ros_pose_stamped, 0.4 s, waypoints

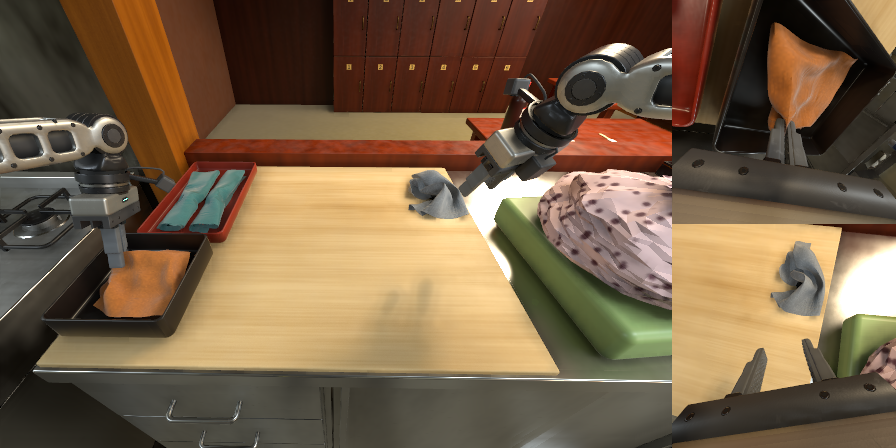R 551 -254 149, 40 18 -90, 39 -92 0, 50. L 465 379 51, -39 6 -92, -90 -23 37, 3. Base. Head 0 40. Camera 125 0 416, 77 0 -64, 0 -100 0
right_pose: {position: {x: 0.5514, y: -0.2535, z: 0.1486}, orientation: {x: -0.955, y: -0.196, z: -0.219, w: 0.047}}
right_gripper: {position: 0.0497}
left_pose: {position: {x: 0.4652, y: 0.3795, z: 0.0509}, orientation: {x: 0.763, y: -0.613, z: -0.176, w: 0.103}}
left_gripper: {position: 0.0025}
base: {forward: 0.0000, left: 0.0000, turn_left: 0.000}
head: {pan: -0.001, tilt: 0.697}

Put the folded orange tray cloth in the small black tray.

right_pose: {position: {x: 0.5513, y: -0.2535, z: 0.1486}, orientation: {x: -0.955, y: -0.196, z: -0.219, w: 0.047}}
left_pose: {position: {x: 0.4721, y: 0.3865, z: 0.0369}, orientation: {x: 0.719, y: -0.661, z: -0.161, w: 0.143}}
left_gripper: {position: 0.0033}
base: {forward: -0.0001, left: 0.0000, turn_left: 0.000}
